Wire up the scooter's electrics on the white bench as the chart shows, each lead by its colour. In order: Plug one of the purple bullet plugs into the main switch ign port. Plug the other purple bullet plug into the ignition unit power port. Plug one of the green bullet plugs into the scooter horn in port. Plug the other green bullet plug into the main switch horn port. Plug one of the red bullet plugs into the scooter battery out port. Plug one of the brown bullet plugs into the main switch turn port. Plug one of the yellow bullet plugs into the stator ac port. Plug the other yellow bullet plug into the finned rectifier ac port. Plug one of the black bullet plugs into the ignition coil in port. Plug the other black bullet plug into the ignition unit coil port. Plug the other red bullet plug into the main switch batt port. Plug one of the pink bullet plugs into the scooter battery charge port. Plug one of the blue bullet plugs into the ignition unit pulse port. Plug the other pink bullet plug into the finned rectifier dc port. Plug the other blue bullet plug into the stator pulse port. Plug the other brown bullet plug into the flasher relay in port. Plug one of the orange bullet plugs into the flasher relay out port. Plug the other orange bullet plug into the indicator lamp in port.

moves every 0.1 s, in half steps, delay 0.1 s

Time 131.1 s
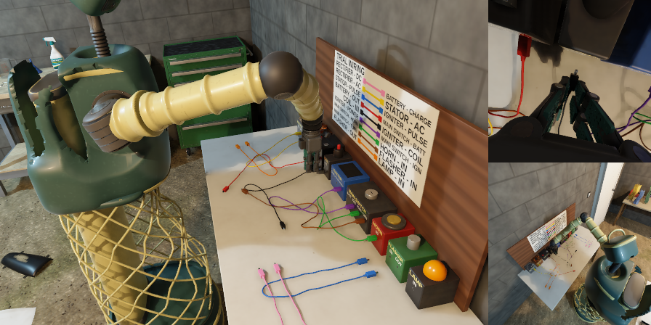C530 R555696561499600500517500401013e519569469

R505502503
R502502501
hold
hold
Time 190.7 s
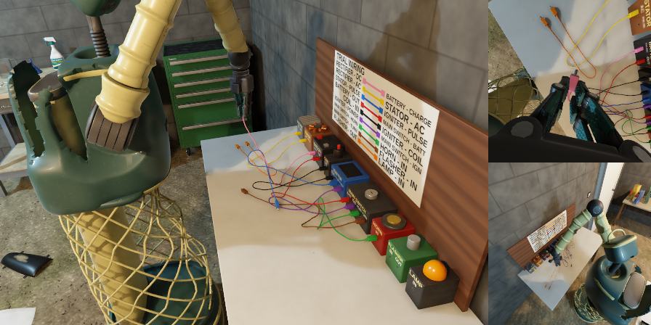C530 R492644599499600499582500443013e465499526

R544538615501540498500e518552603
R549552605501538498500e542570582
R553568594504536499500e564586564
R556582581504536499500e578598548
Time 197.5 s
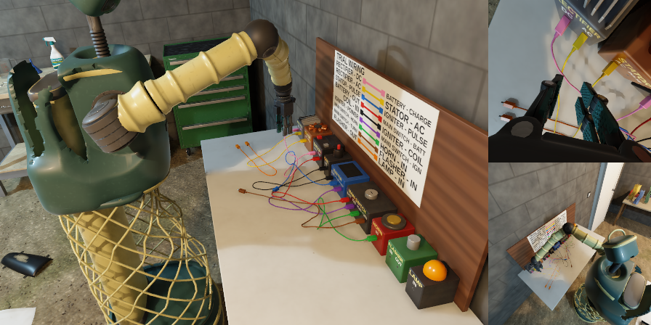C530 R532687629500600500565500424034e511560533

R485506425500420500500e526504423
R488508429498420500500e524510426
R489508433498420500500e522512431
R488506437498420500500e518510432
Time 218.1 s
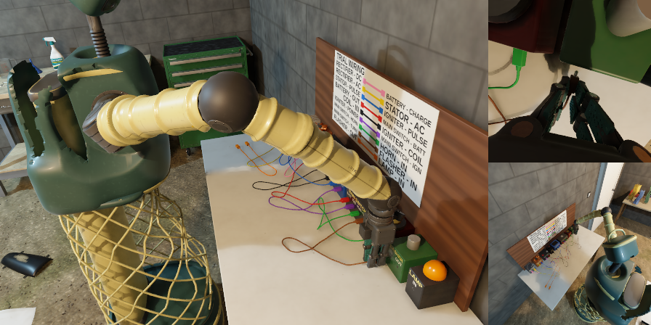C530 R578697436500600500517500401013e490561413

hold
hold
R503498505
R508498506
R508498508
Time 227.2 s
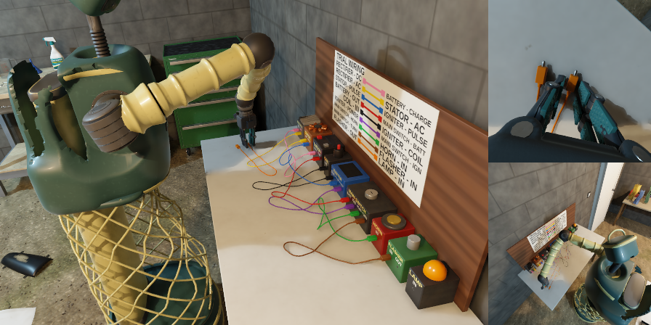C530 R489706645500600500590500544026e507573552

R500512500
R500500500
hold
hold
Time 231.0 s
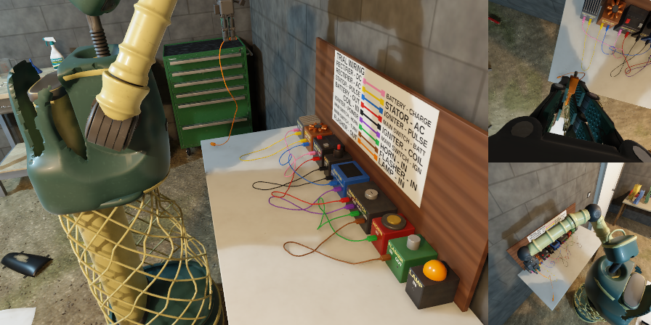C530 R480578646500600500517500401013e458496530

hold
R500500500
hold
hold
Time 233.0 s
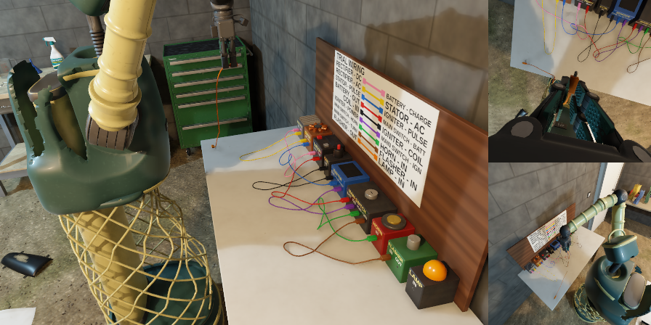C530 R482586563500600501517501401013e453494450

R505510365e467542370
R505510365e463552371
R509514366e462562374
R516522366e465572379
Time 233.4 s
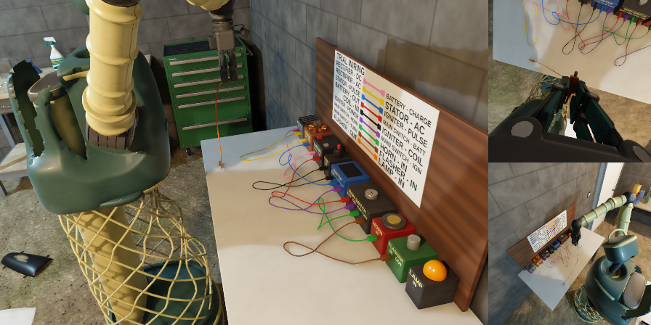C530 R483589533500600501517501401013e445506421

R525534372e471580388
R537546379e479586400
R548558387e487588415
R554564396e493590423
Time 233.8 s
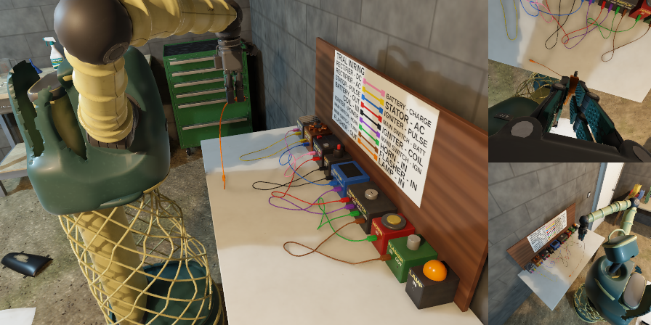C530 R490599506500600501517501402013e440526397

R557568399e493590432
R559570398e490592436
R559570398e487594441
R559570398e484596446
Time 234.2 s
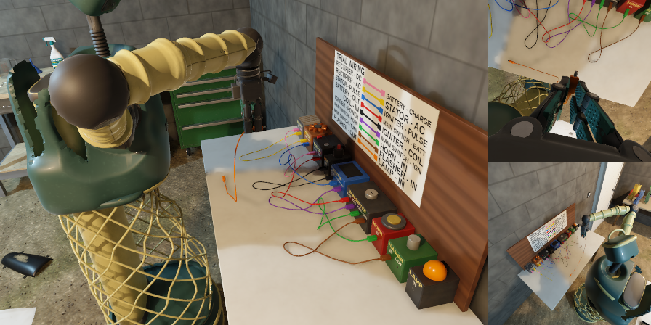C530 R502615484499600501517501402013e437547382

R559572398e481596451
R558572396e481592457
R557568399e486604462
R555568401e488606468
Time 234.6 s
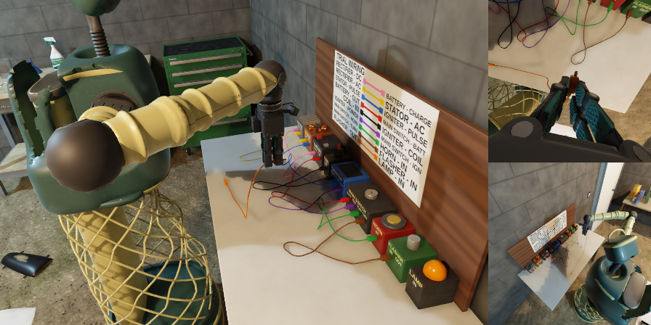C530 R514630461499600501517501402013e433570372

R560572402e486584477
R563574406e490558486
R568582419
R575588431
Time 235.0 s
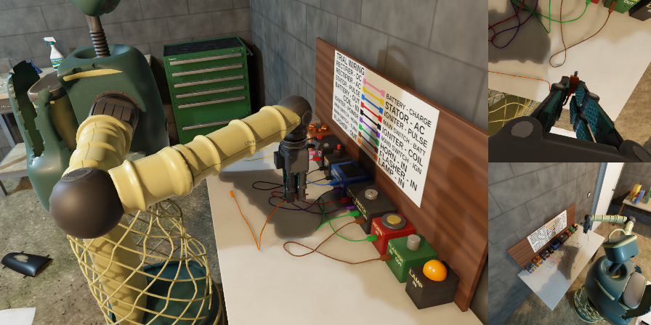C530 R527647441499600501517501402013e432583369

R582594448
R586598464
R588598472e578464540
R586596474e583480543
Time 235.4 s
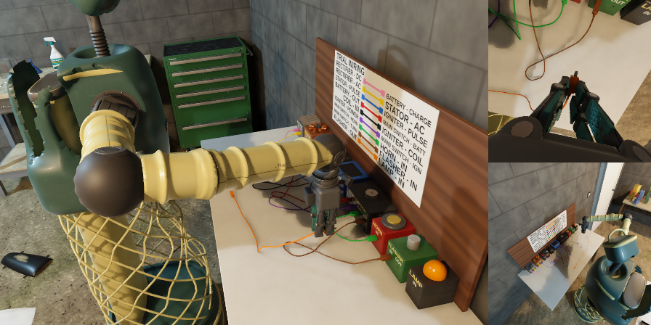C530 R545669432498600500517500402013e446574376

R587594476e588490548
R589590477e591500551
R592582479e596502560
R595568482
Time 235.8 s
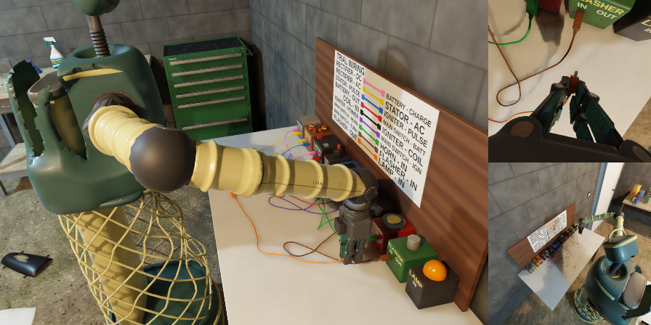C530 R564689427498600500517501401013e467573387

R586546489
R569528497
R546512501
R523502502
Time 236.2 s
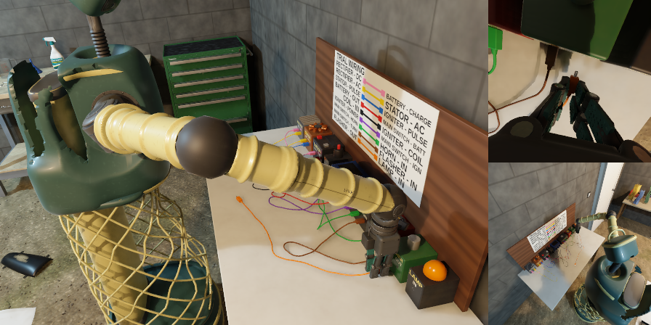C530 R579697425499600500517500401013e480576397

R509498502
hold
R502498501
hold
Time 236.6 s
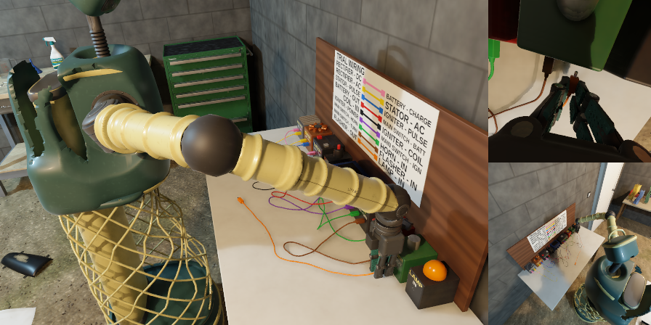C530 R580697426500600500517500401013e481576398

hold
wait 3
R501498504
R504498507
R509498510
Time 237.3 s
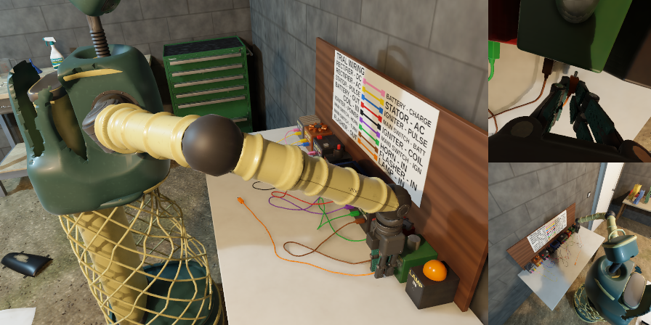C530 R580697426500600500517500401013e482576399

R510498508
R510498506
R509498504
R509498504
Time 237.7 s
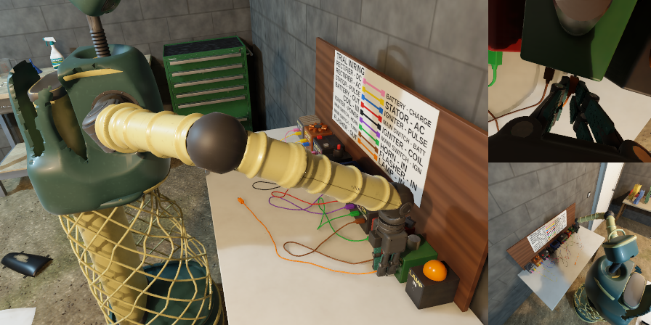C530 R583697427500600500517500401013e484576401

R511496503e505506503
R513496503e504510501
R516496504e505504505
R517496504
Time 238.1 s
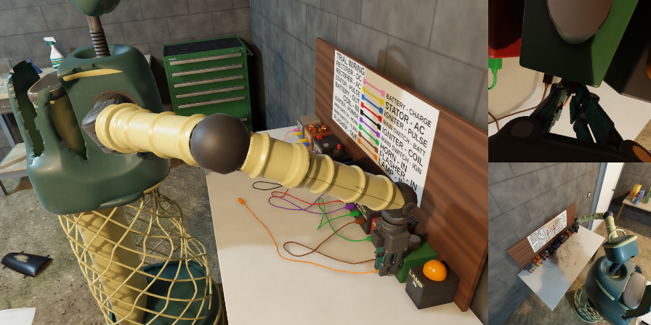C530 R584697427499600500517500402013e485578402

R517496504
R500500502500500500500
R500498502500500498500
hold
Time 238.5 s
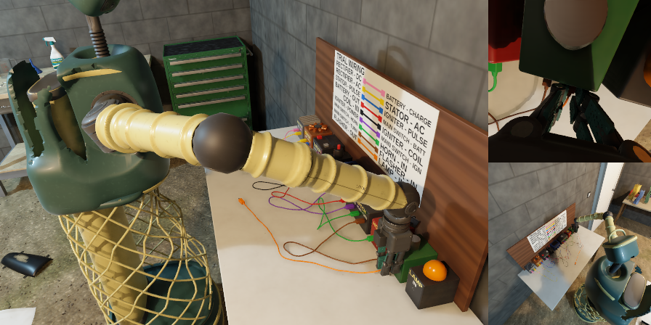C530 R585697428498600500517500401013e486577402

hold
hold
hold
R499496502501500498500
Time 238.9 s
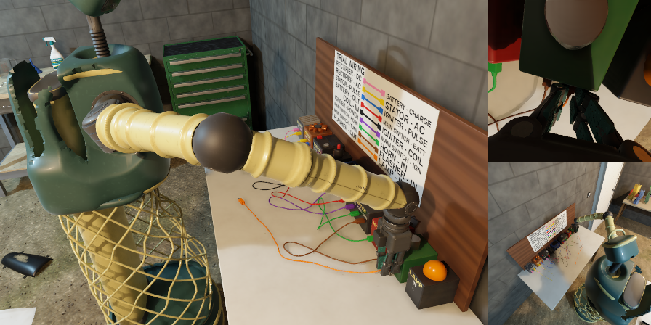C530 R585697428499600500517500401013e486577402

R496496501
R496496501500500498500
hold
hold
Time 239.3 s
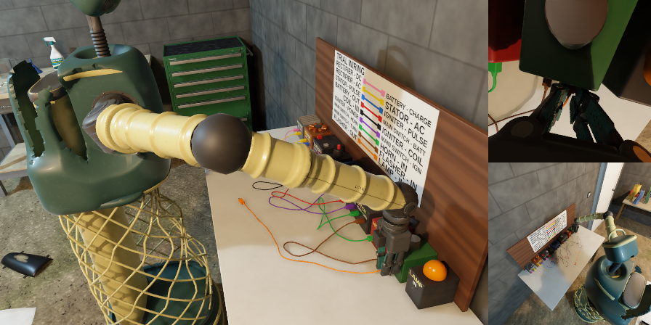C530 R585697428500600500517500401013e485577401

R499498502
hold
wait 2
R498498500500500500517
hold
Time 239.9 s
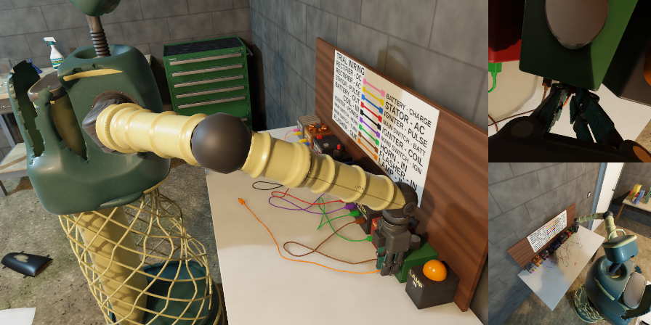C530 R585697428500600500517500401013e485577401

hold
hold
R497490503
R490474502
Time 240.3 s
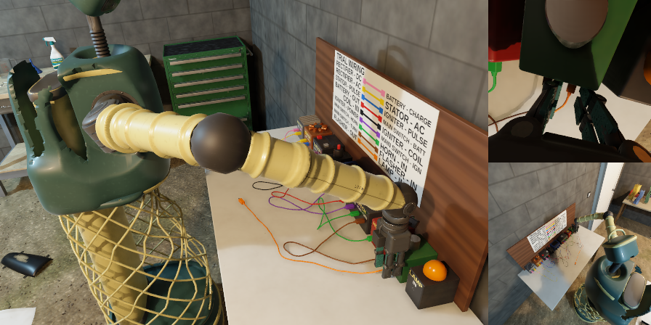C530 R585697428500600500517500401030e485577401

R474460513500498500504
R446456539
R423462563500490500500e458468472
R411478578500474500500e460478473
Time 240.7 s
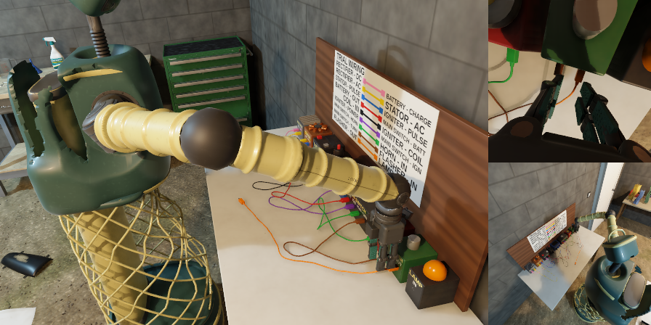C530 R577689433500600500519500402034e477570396

R407492588500462502500e468484479
R406500592499454502500e481488488
R406506592499450502500e488490495
R406510594500446502500e496492499
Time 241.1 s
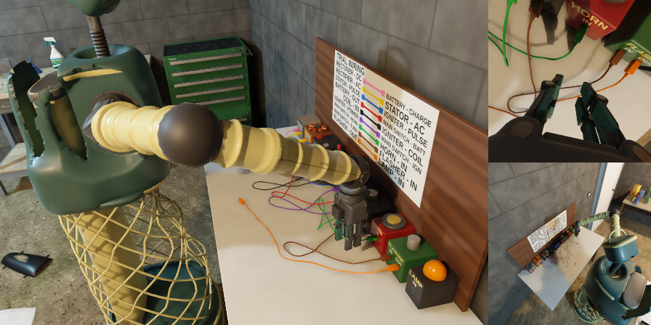C530 R557687452501600499547499412034e472567393

R409510595500442502500e503492505
R409508595500438502500e512490514
R409510595500436502500e519490520
R409510595500436502500e527490526
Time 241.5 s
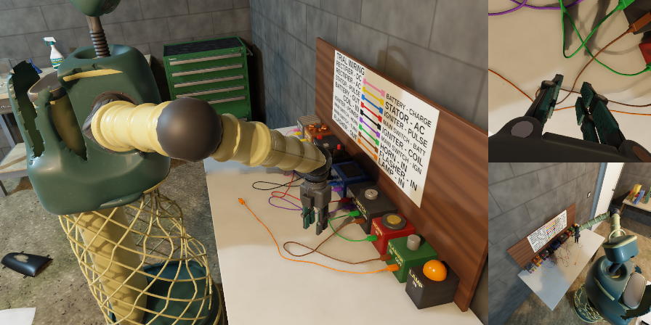C530 R537690473500600499580499441034e474565396

R406510594502436501500
R408510593502438501500
R408510593500438502500e549486554
R408510593500440502500e553490563
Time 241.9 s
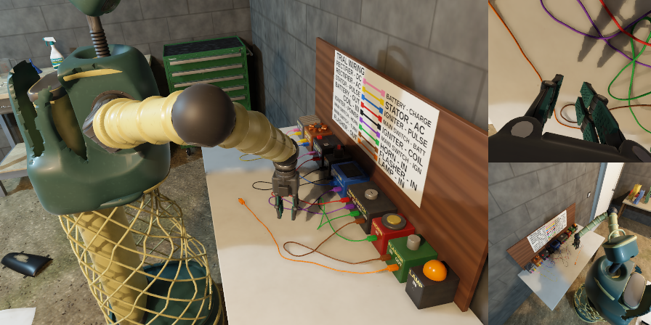C530 R517692493501600499599499485034e483561406

R408510593500444502500e560490574
R408512593500446502500e565494585
R412512592502450501500e565498595
R418516585502460501500e563506593
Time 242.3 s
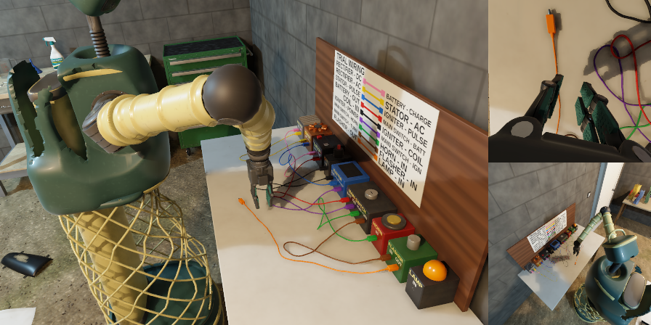C530 R497694513500600499596500527034e497559424

R431522569502470500500e557516587
R453530549502480500500e545528565
R474532529500488502500e531530540
R488522511e515522519
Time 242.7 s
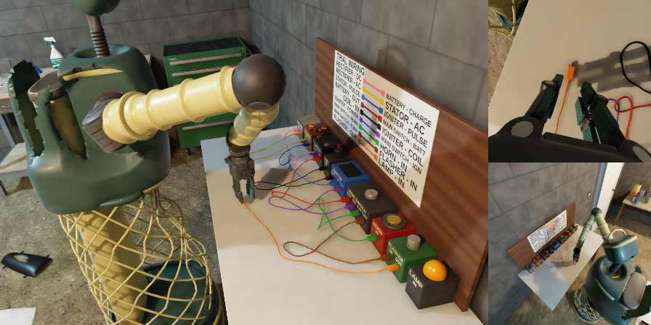C530 R484699527501600499589500546034e508564440

R497510503e505510503
R500504502502500500500e501504498
hold
R500502500
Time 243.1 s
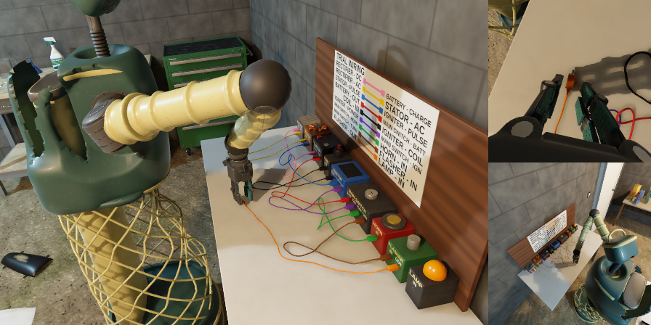C530 R483702528500600500588500547034e508565440

hold
hold
R500498500500500500490
R500502498500496500500
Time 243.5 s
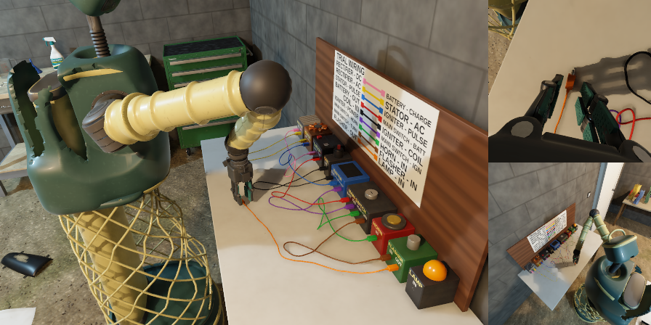C530 R483702527500600500588500547033e508565440

R500506494500490500500
R500508494500490500500
R500510498
R500510500
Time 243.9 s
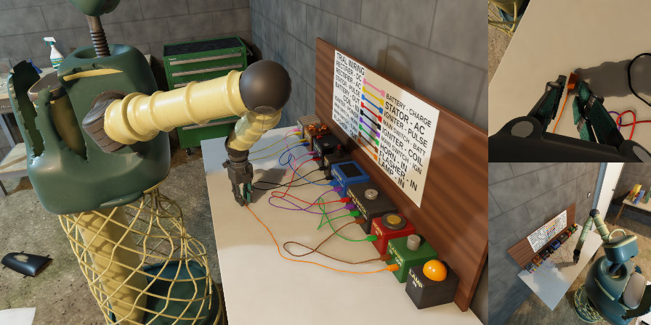C530 R483703526500600500586500552024e509566440

R500510500
R500510500
R498512500
R498512500
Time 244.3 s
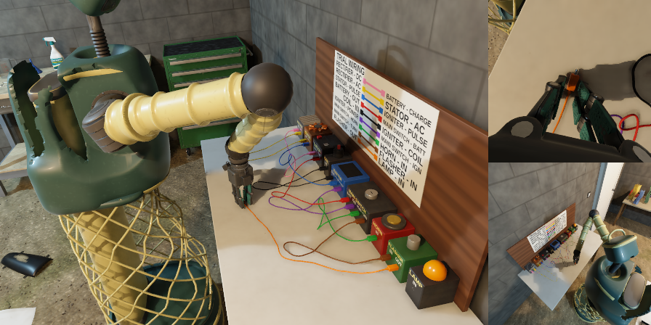C530 R483706526500600500586500552024e510568441

R500510500
R500500500
hold
hold
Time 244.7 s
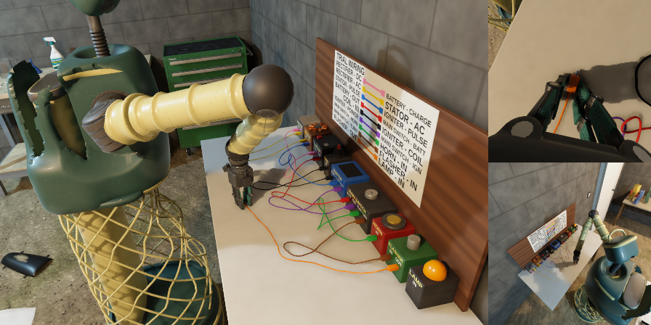C530 R483707526500600500586500552024e510568441

hold
hold
R500500502
R500500502500500500476
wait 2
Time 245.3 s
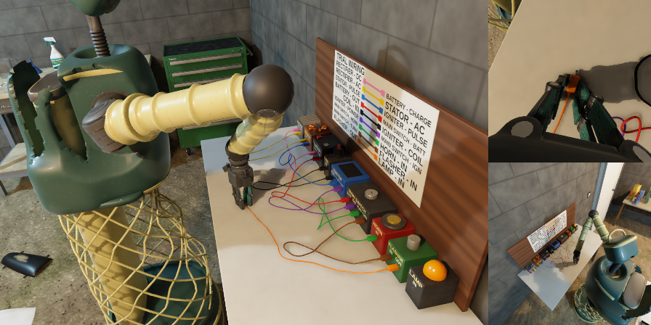C530 R483707526500600500586500552017e510568441

hold
R500498500
R500484500
R500464500
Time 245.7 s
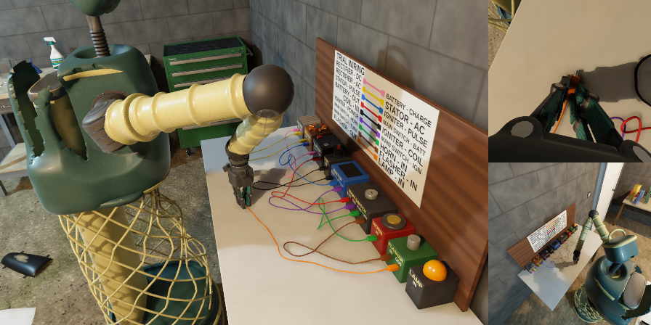C530 R483706526500600500586500552013e509567441

R500436498500508500500e472448478
R502412491500518500500e454434458
R511406462498524500500e432434427
R524414430498530500500e409448387
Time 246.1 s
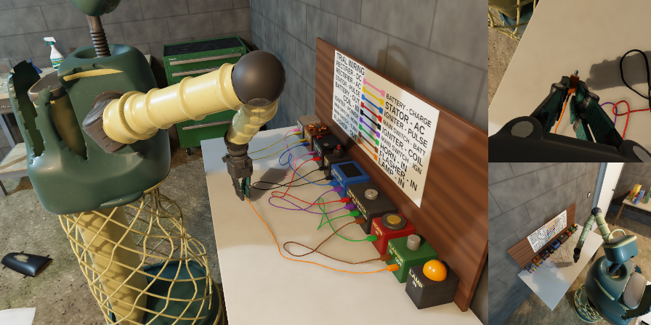C530 R484691524501600500590499544013e499554431

R531442403500536502500e397478369
R535472388500538500500e394506366
R540488381498540500500e389526373
R539492379496542501500e388536382
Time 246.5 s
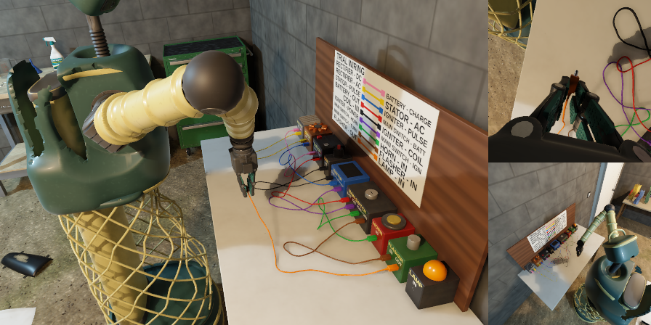C530 R491680503500600501598500519013e474554401

R539494379496544501500e386548393
R539494379498546499500e382558400
R540496381498546499500e385568412
R541496384496546501500e397578427
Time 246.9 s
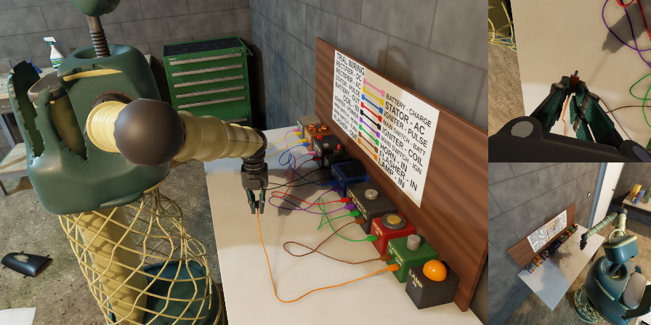C530 R499678476500600502599500485013e447568378

R550498388496546501500e414580445
R561502392496548501500e437568462
R576508402496548501500e478534487
R591512413496548501500
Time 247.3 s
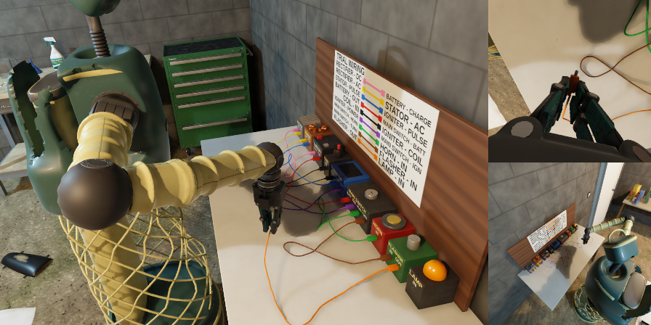C530 R511678452500600501588501452013e433583369

R603516425496548499500
R607516434498548499500
R606516436500546498500e560466532
R607518436499544496500e562476534
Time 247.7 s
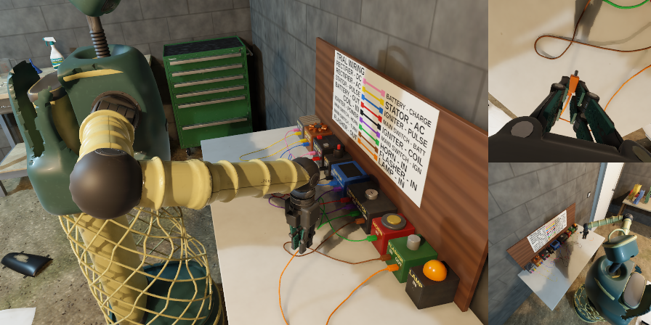C530 R533682436499600500565501424013e445573375

R609520433499542496500e567482537
R609522433500540498500e570488540
R605526434498538499500e572500541
R603530433498534499500
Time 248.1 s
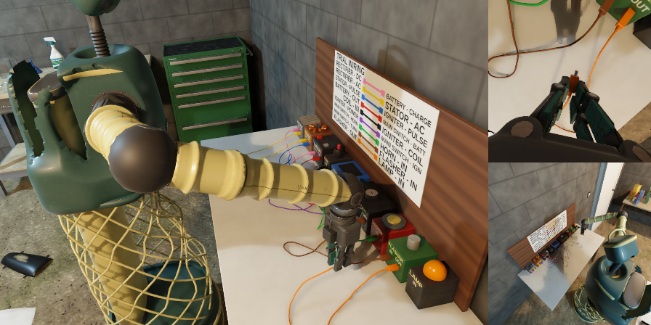C530 R556687421499600501539501408013e461571384

R593534437499530496500
R585538445499524496500
R571532461498516499500
R559520481498508499500e545524532
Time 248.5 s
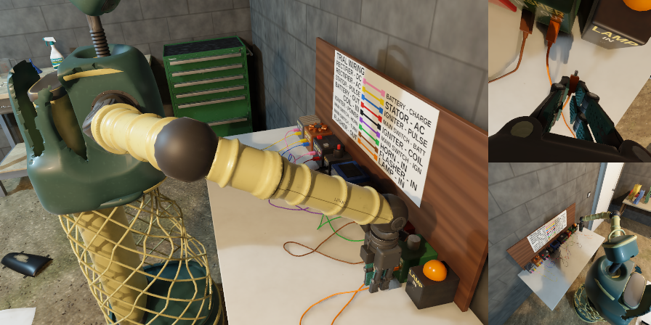C530 R576695409499600501519501402013e476575394

R538508495
R516502500
R507498502
R504498501
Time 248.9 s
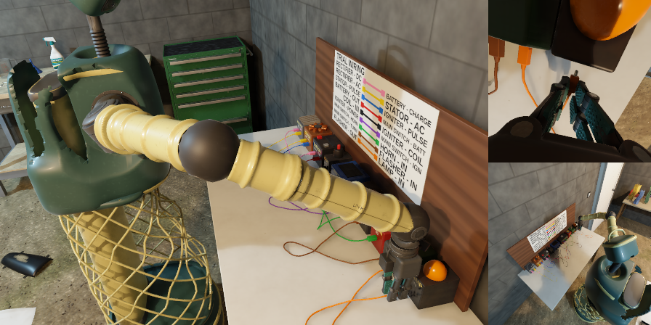C530 R583697407499600500517500401013e480578397

R502500500
hold
hold
hold
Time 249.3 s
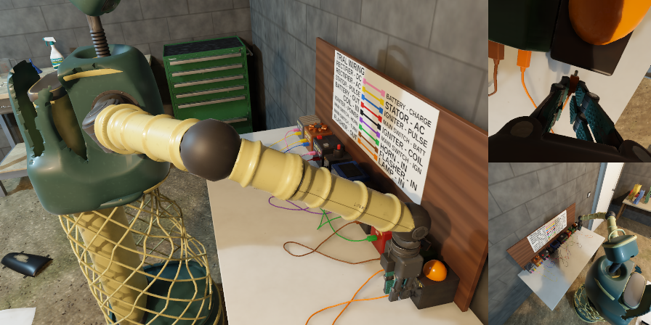C530 R583697407500600500517500402013e480578397

hold
hold
R503498503
R506498507
R506498509
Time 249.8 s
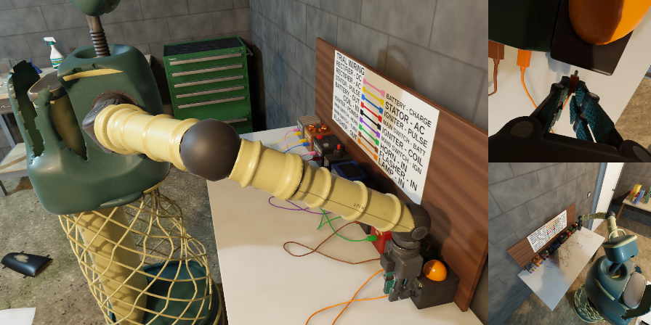C530 R584697407500600500517500402013e481578397

R508498506
R509498504
R511498503
R512498505
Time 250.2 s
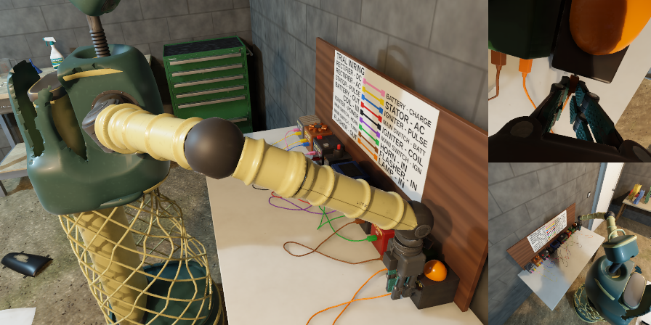C530 R586697408499600500517500402013e483578399

R512496505
R514496505
R516496504
R518496506
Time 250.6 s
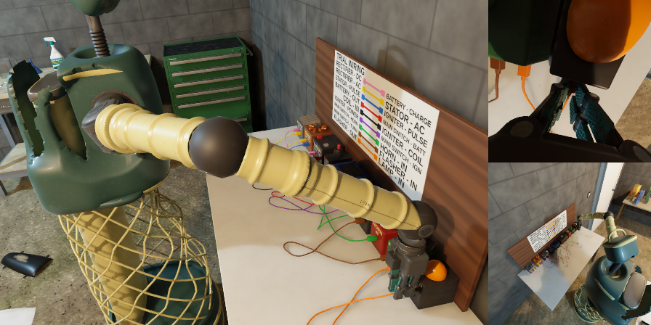C530 R587697408498600500517500402013e485579401

R517496504
R500498502500500500500
R500498502500500498500
hold
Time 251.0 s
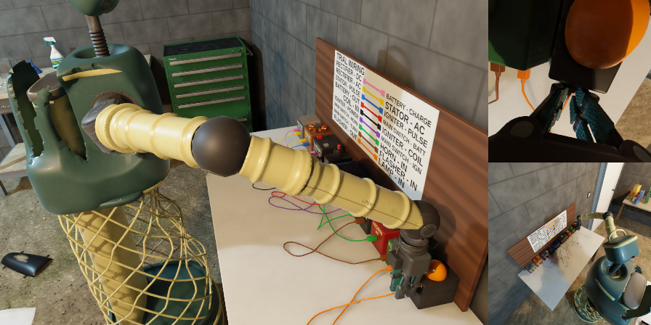C530 R588697408498600500517500402013e485579401

hold
hold
hold
R499496502501500496500
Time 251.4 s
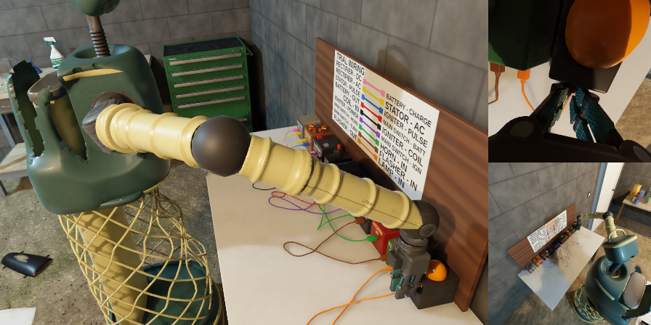C530 R588697408499600499517500402013e485579401

R497496503
hold
hold
R499498502
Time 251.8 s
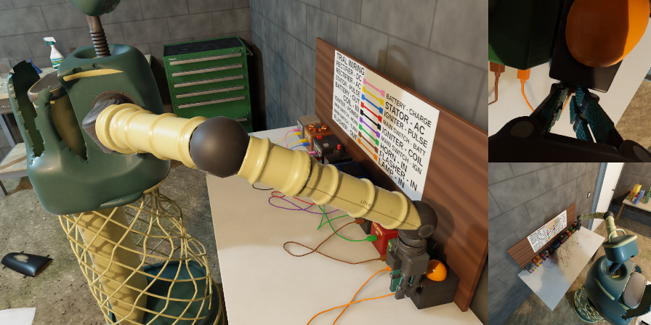C530 R588697408500600500517500401013e484578400

hold
hold
hold
hold
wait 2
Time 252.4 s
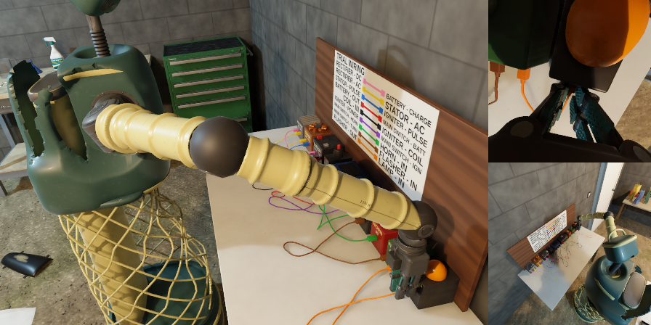C530 R588697408500600500517500401013e484578400

hold
R499498502500500500517
hold
hold
R500498500
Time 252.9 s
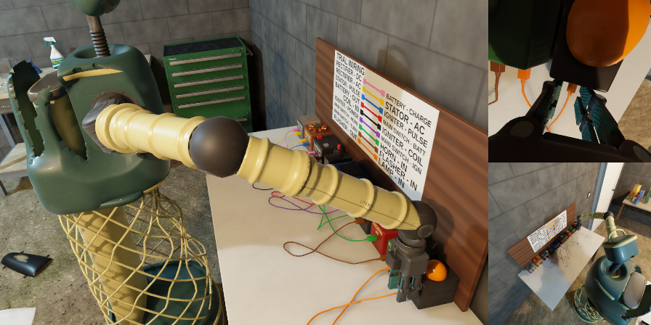C530 R588697408500600500517500401030e484578400

R498494500
R492480502
R483462504500500500512
R459448510
